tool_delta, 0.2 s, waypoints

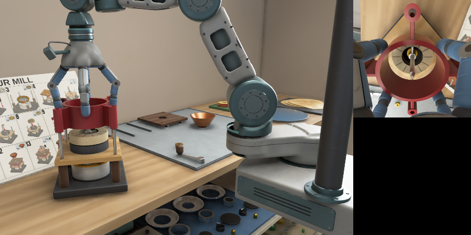R -233 178 810, 0 100 0, -23 0 97, 112, tips 0 -65 157, 66 0 157, 0 66 157, -65 0 157. Base. Camera 397, 0 26 97, 100 0 0

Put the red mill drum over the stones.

R499500504500500500485t500517499i476500498m500476498r524500498 B500500500
